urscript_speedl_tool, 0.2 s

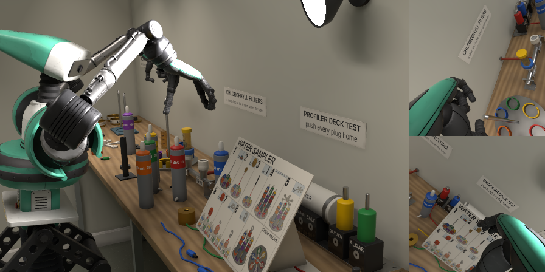R -54 236 1321, 0 100 0, 91 0 41, 96, tips 15 -12 123, 21 106 124, 4 106 125, -13 107 122, -28 104 102. L -199 269 2099, 1 99 11, -97 -1 25, 21, tips 16 -22 107, 17 -72 108, 6 -44 74, -10 -40 66, -21 -39 60. Base. Camera 623, -1 23 97, 100 4 0

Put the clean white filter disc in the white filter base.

speedl(in_tool([0.000, 0.000, 0.000, 0.00, 0.00, 0.00]), a=5) # right
rq_move(0) # right
set_thumb([0.000, 0.000, 0.000]) # right
set_index([0.000, 0.000, 0.000]) # right
set_middle([0.000, 0.000, 0.000]) # right
set_ring([0.000, 0.000, 0.000]) # right
set_little([0.000, 0.000, 0.000]) # right
speedl(in_tool([-0.171, 0.144, 0.068, -0.07, -0.04, -0.83]), a=5) # left
rq_move(199) # left
set_thumb([0.000, 0.000, 0.000]) # left
set_index([0.000, 0.000, 0.000]) # left
set_middle([0.000, 0.000, 0.000]) # left
set_ring([0.000, 0.000, 0.000]) # left
set_little([0.000, 0.000, 0.000]) # left
set_base([0.000, 0.000, 0.00])
